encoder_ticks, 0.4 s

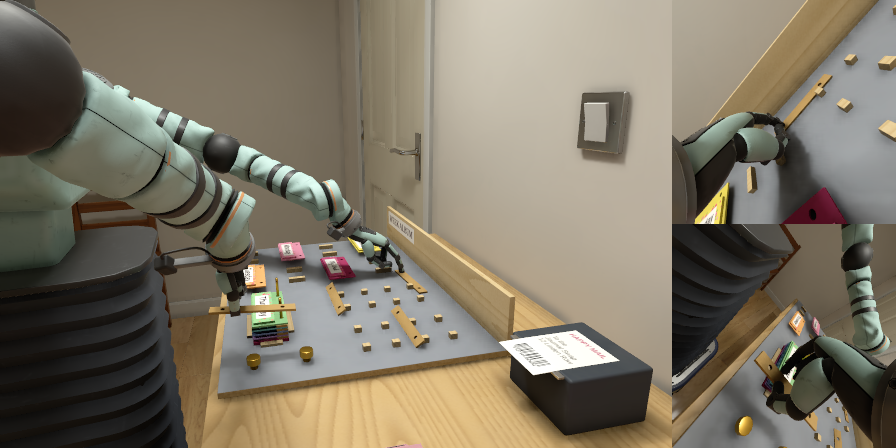R joints 53 87 -83 133 91 -28 -26, 300 -211 89, 7 2 -100, 14 99 3, 6, tips 15 25 91, 15 51 92, 5 36 56. L joints 67 16 -73 54 47 -57 80, 618 14 19, 6 0 -100, -99 11 -6, 0, tips 28 -65 79, 25 -93 101, 4 -34 54. Torso joints 292. Base. Camera 271 -861 392, 27 92 -27, 96 -29 -4
2647,3034,1103,3557,3083,1731,1748,6,15,25,91,15,51,92,5,36,56,2811,2227,1212,2661,2577,1396,2957,0,28,-65,79,25,-93,101,4,-34,54,292,0,0,2048

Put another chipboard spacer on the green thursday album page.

2648,3078,1169,3630,2882,1697,2144,0,15,31,88,16,46,90,5,37,54,2792,2243,1216,2740,2564,1336,3010,0,28,-65,79,25,-90,103,4,-33,54,292,0,0,2048
